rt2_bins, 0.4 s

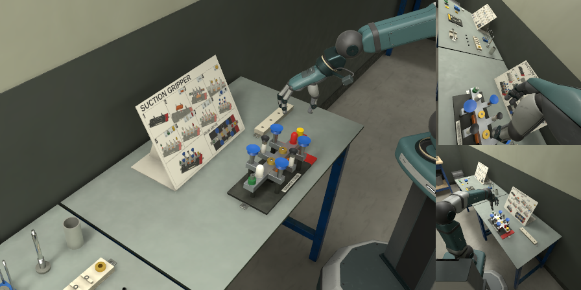R 500 -155 1114, 0 0 -100, 93 -37 0, 60, tips 15 9 124, 24 84 125, 6 84 125. Base. Camera 1161 869 1906, -29 -73 -62, -94 34 5

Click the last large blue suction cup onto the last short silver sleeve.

0 128 127 128 128 127 128 95 128 128 128 128 128 128 128 128 128 128 128 128
